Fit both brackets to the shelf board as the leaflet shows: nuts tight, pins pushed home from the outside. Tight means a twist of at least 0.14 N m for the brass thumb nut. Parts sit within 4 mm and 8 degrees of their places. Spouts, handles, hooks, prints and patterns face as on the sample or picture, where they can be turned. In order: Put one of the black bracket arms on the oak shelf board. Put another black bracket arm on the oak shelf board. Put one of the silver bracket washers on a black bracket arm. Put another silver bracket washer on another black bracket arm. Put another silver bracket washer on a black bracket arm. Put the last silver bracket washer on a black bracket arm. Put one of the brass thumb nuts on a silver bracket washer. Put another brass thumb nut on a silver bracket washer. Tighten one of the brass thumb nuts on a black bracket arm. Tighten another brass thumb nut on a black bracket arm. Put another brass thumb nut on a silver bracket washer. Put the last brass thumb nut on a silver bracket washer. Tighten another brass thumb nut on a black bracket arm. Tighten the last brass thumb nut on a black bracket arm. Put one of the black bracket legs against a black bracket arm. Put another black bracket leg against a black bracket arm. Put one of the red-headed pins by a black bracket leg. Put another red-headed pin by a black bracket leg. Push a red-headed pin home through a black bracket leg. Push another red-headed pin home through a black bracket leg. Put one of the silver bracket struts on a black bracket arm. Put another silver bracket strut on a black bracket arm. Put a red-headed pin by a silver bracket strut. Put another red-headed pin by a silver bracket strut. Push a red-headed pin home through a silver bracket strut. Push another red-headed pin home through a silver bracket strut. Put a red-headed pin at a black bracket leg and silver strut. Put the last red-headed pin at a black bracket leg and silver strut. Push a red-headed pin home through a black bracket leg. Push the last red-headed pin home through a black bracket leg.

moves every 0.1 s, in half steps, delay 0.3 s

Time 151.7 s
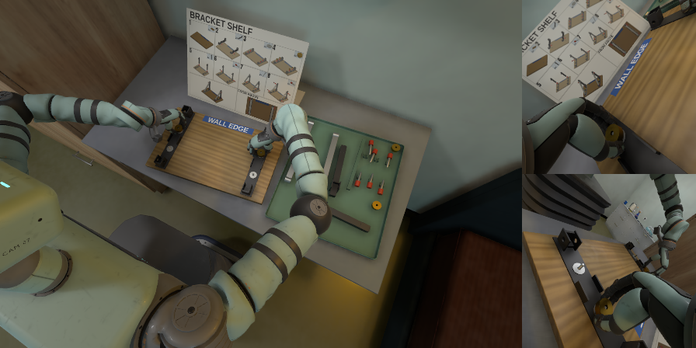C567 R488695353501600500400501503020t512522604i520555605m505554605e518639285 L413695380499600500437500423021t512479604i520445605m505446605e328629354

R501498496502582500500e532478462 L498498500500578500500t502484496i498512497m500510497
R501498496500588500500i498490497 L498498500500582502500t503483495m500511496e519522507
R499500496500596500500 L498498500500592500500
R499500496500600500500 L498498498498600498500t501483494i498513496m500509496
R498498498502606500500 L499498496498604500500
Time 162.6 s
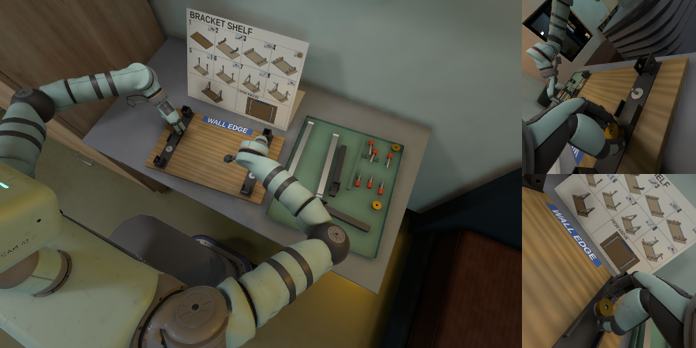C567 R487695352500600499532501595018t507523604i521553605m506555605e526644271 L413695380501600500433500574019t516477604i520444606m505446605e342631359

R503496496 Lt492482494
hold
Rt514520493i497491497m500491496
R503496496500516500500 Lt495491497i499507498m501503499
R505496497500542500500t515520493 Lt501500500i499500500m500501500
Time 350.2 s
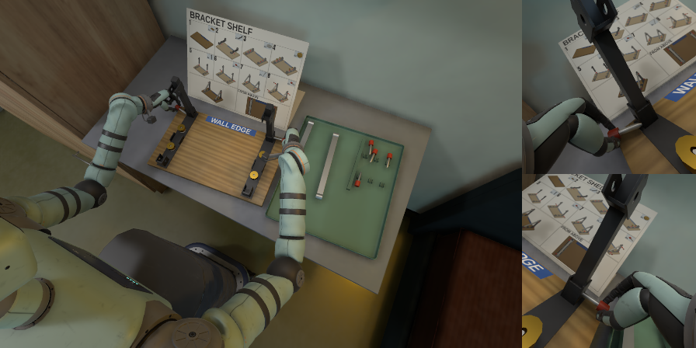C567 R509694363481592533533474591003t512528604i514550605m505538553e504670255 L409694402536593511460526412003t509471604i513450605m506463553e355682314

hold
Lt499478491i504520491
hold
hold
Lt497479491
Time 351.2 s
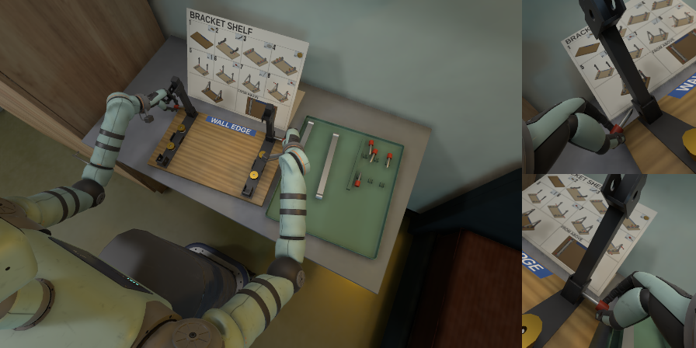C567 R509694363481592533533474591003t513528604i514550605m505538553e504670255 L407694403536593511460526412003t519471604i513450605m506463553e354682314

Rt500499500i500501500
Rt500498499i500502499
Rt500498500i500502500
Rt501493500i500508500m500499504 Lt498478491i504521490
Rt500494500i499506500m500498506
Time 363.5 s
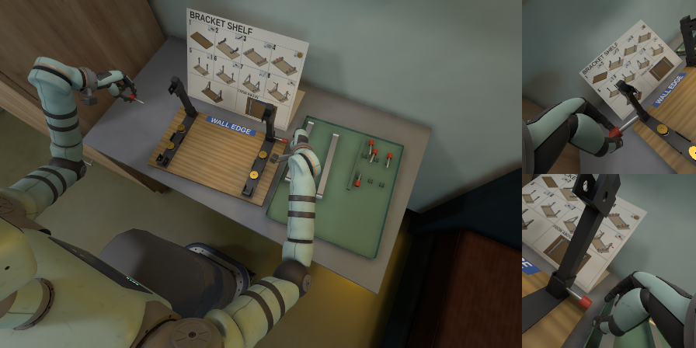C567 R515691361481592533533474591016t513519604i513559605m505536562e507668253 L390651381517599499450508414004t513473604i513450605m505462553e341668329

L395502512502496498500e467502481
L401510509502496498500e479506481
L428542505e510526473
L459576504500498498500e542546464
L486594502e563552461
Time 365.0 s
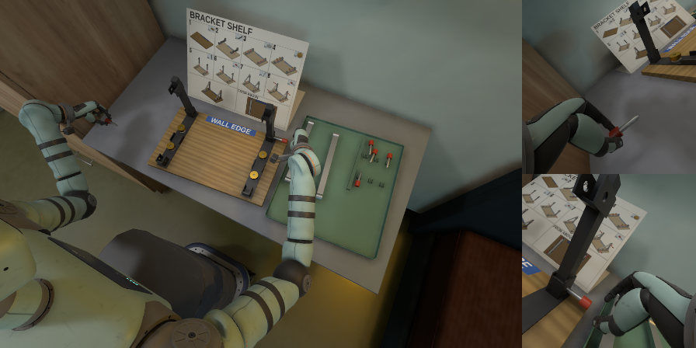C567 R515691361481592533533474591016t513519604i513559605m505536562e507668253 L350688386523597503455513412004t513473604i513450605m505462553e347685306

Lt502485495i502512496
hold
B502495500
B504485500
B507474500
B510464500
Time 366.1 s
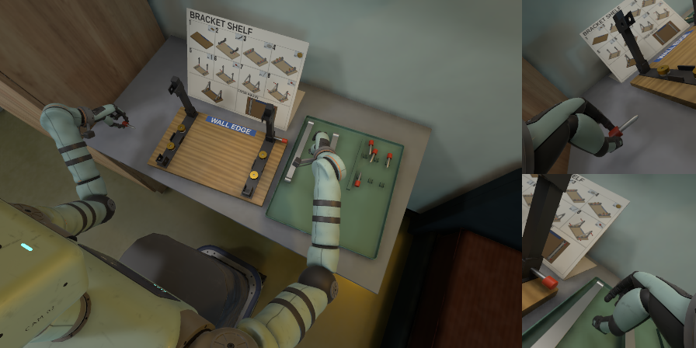C567 R534691357481592533533474591016t513519604i513559605m505536562e523668249 L369688382523597503454513412004t513472604i513450606m505462553e363685303

B518437499
B518439500
B517443500
B515448499
B513455499
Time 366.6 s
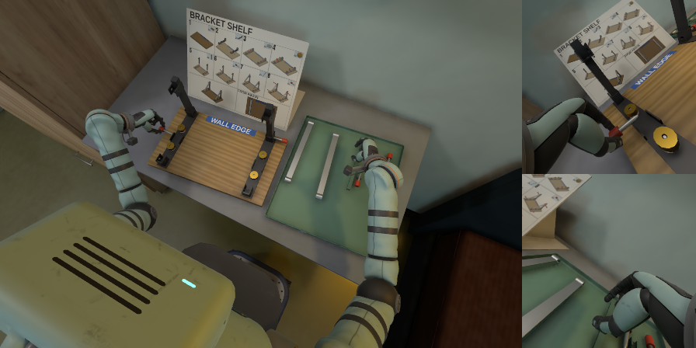C567 R569691350481592533533474591016t513519604i513559605m505536562e557668242 L404688375523597503454513412004t513472604i513450606m505462553e397685296

B510464500
B507474500
B505484500
hold
L496500501
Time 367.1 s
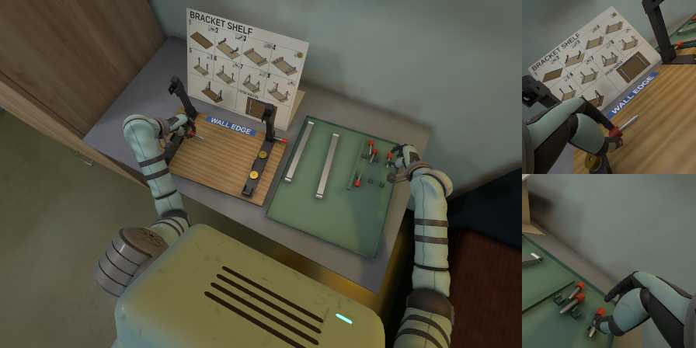C567 R595691344480592534534474591016t513519604i513559605m505536562e585668236 L430688370522597503454513412004t513472604i513450606m505462553e424685290

hold
hold
hold
L505490497
L500464498
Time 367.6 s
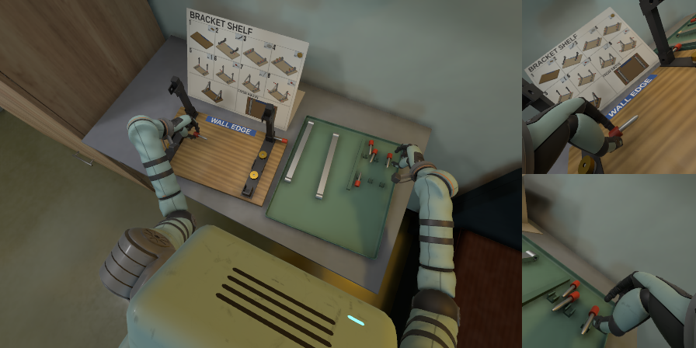C567 R596691344481592533533474591016t513519604i513559605m505536562e589668236 L431689370523597503454513412004t513472604i513450606m505462553e428685290

L498434498
L498410498e468474538
L498396498e458466546
L498390498e446456548
L500390498500500498500e436448547
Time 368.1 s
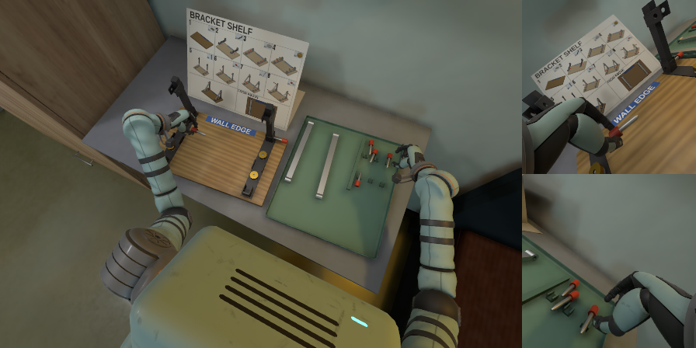C567 R597691344481592533534474591016t513519604i513559605m505536562e589668236 L432679370522597503454513412004t513472604i513450606m505462553e425683292

L500390498e434438545
L498392500e436430545
L491396509502500498500e449426545
L480410523503498496500e469432542
L460442548505496495500e506454541
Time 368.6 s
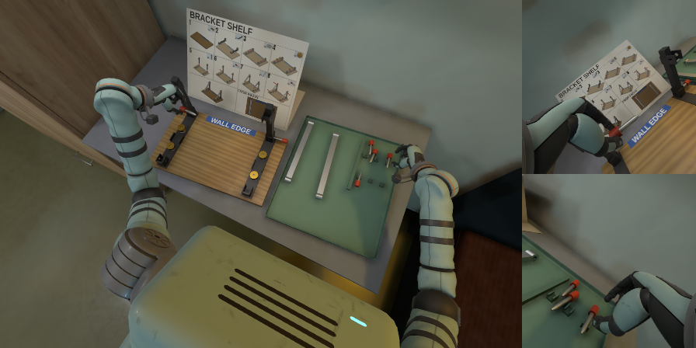C567 R597691344481592534533474591016t513519604i513559605m505536562e589668236 L432650370523597503454514412004t513472604i513450606m505462553e409670304

L443476570507494495500e536474542
L437496581507494495500e546476544
L437500583507494495500e544466543
L437502581507494495500e534456540
L440508576509494495500e519454533
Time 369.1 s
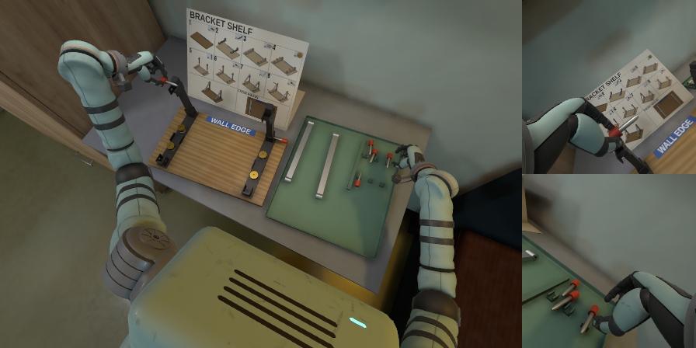C567 R597691344481592533534474591016t513519604i513559605m505536562e589668236 L421634383526596507458518411004t513472604i513450606m505462553e404655316

L455540556e512484514
L470574534506496501500e509518495
L488596514e511544481
L498604502e514554476
L501606496e514554474
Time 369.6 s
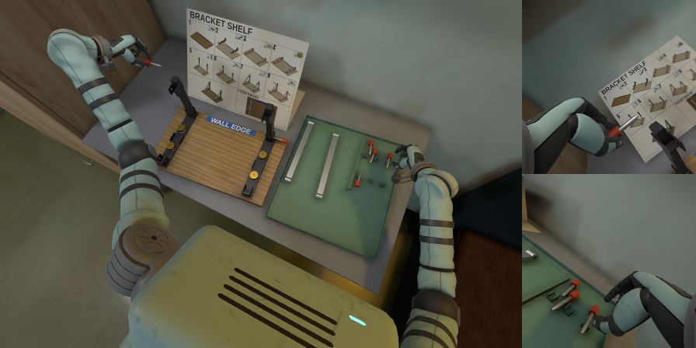C567 R597691344481592533533474591016t513519604i513559605m505536562e589669236 L406640402531594513462524411004t513472604i513450606m505462553e410644325

L501604496
L501604496
L501602496500498500500
L503592496
L505580497
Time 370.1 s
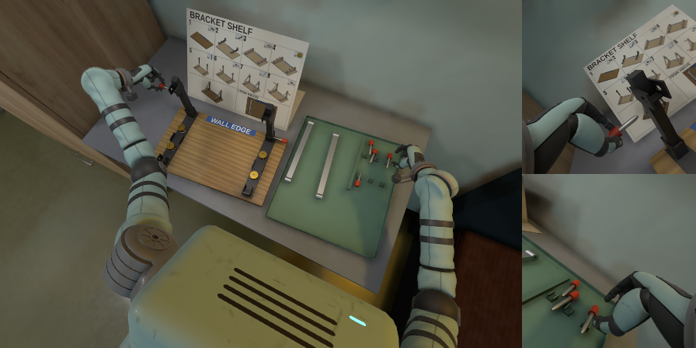C567 R597691344481592533534474591016t513519604i513559605m505536562e589668236 L405669404531594514463525411004t513472604i513450606m505462553e413657319

L507560495
L507540493
L507520493
L505506495
hold
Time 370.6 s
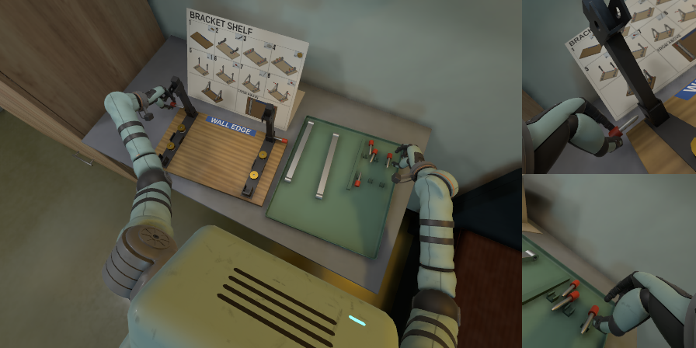C567 R597691344481592533533474591016t513519604i513559605m505536562e589668236 L406692404531594514463526411004t513472604i513450606m505462553e414664314

L500496498
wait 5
L503494496
hold
hold
hold
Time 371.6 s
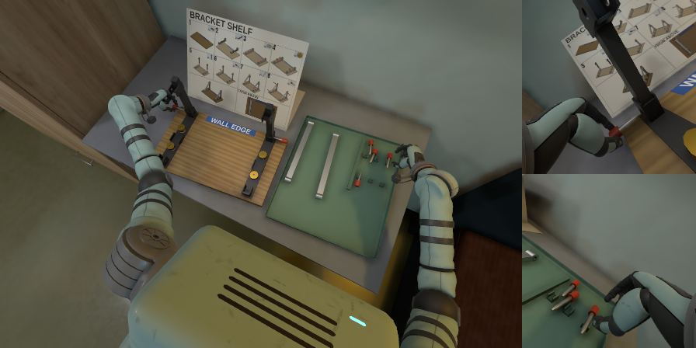C567 R597691344481592533533474591016t513519604i513559605m505536562e589668236 L407694403530594514463525410004t513472604i513450606m505462553e415665313

L507494493t502480493i503519492
L511494492502502498500t503478491i504522490e514506500
L511494492t503477491i505523490
L511494494
L511494494
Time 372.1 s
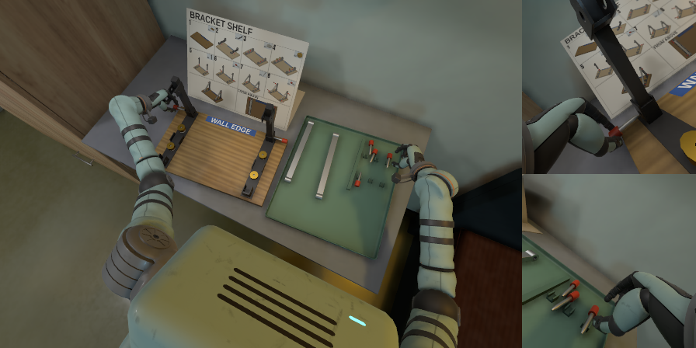C567 R597691344481592533533474591016t513519604i513559605m505536562e589668236 L408694403531594514463526411004t513472604i513450606m505462553e415666312

L511496494
L509496493
L507496493
hold
hold
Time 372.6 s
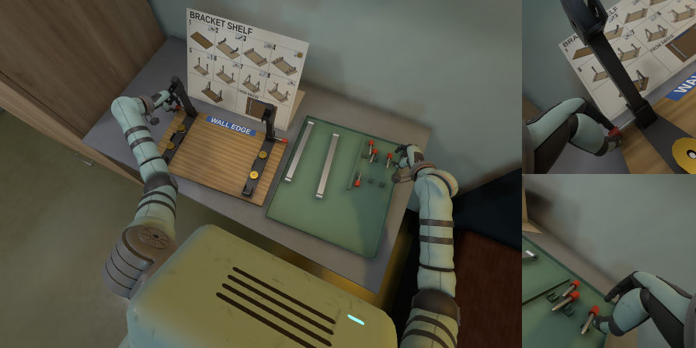C567 R596691344481592533533474591016t513519604i513559605m505536562e589668236 L410694402531594515463527411003t512472604i513450606m505462553e418668311

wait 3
L507494495
hold
L507496495
hold
hold
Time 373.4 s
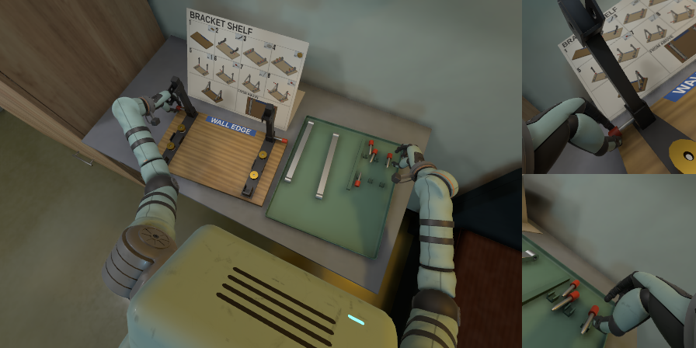C567 R596691344481592533533474591016t513519604i513559605m505536562e589668236 L411694401531594515463526411003t513471604i513450606m505462553e419669311

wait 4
Lt501488496i502512496
Lt501500500i500501500
Lt500501500i500499500
Lt500502500i500499500
Lt500502500i500499500
Lt501502500i500498500
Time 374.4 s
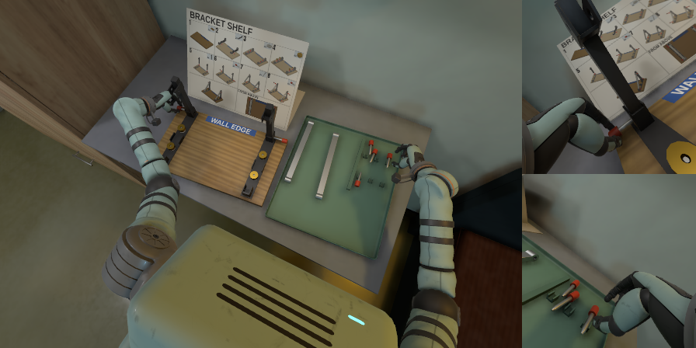C567 R597691344481592533533474591016t513519604i513559605m505536562e589668236 L411694401531594515463526411004t512472604i513449606m505462553e419669311

Lt501508500i500492499m500501503
Lt501506500i500493499
Lt500505500i500495499m500501506
Li500499500m500501506
Lm500500505
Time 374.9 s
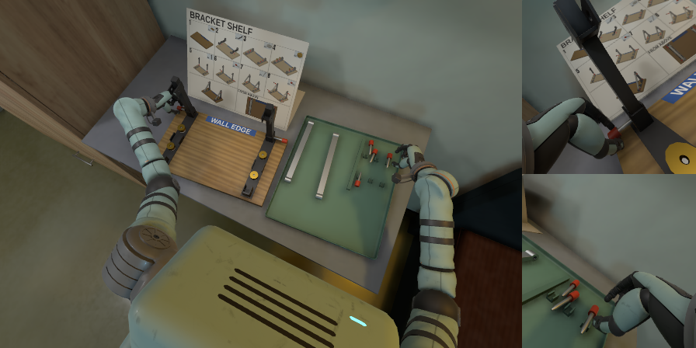C567 R597691344481592533534474591016t513519604i513559605m505536562e589668236 L411694401531594515463526411012t513478605i513443606m505463554e419669311

Lm500500502
R488492500t500501500i500499500 L490488500m500500502
R465486503t501507499i501493499m500500499 L468476509
R440478507500502500500t500502500i500498500m500500501 L468460495t500497500i500503500
R424474510500502498500t500505499i500495499m499500500 L490446460498500500500t501490498i501510498m500499499
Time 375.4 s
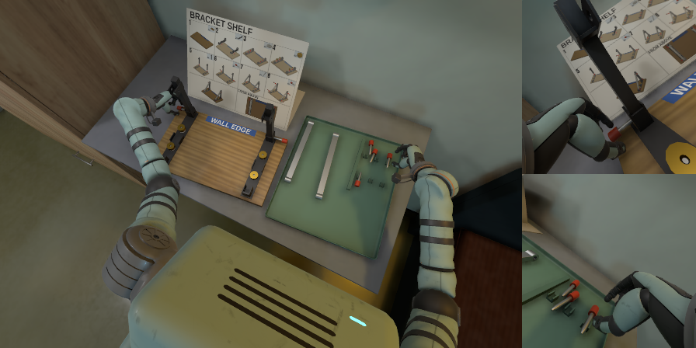C567 R596691344481592533534474591016t513519604i513559605m505536562e589668236 L411693401531594515463526411017t513481605i513440605m505464561e419669311

R424472510500502498500t501512497i501488496m500500498 L513450429498502500500t500496499i500504499m500499500
R434474510t500499500i499501500m500501500 L526470413t499500500i500499500
R448480506t500496501m500500501 L527488419498502498500t499503501i499496501e518548448
R465486505500500500500 L519496440
R479490503 L514498462
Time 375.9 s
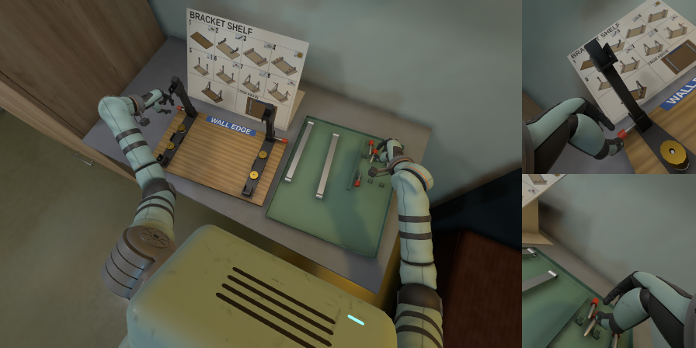C567 R579685347482592534535474590002t513528603i514549603m505536561e582671239 L408683392531594514462526411008t513475604i513446604m505463561e416670308

R490494500 L507498479
R496496497 L503496490
hold
R500496498
hold
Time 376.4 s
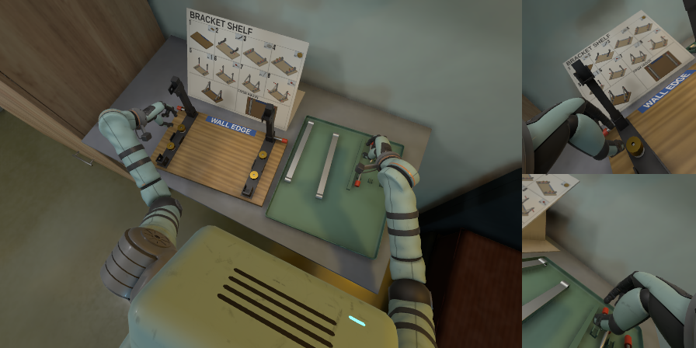C567 R572683348482593534535474590012t513522604i513556605m505536563e578672242 L412683381532594513462526411013t512478605i513443605m505463562e419679298

hold
hold
hold
R503498496
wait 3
B499504500
B494515501
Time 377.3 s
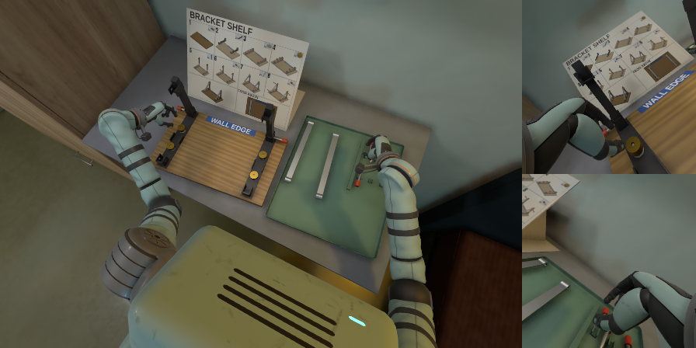C567 R572683348482593534535474590012t513522604i513556605m505536563e578672242 L412683381532594513462526411013t512478605i513443605m505463562e419679298

B489529502
R488492498 B484541502
B482548502
L492502499500500498500 B482549502
B484543502
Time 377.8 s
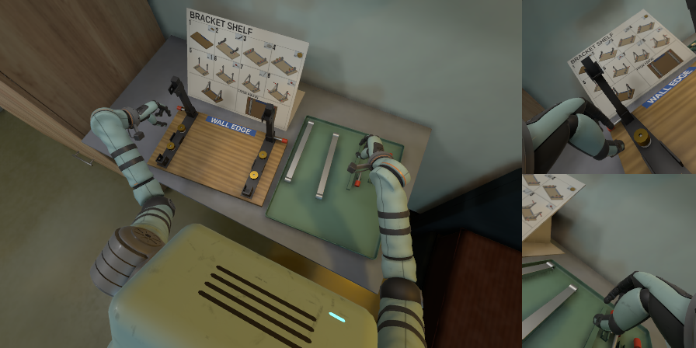C567 R564684349482592534535474590012t513522604i513556605m505536563e571673243 L404682381531594513462525411013t512478605i513443605m505463562e412679299

B488532502
B493517501
L511490496
hold
R505498497500500500500
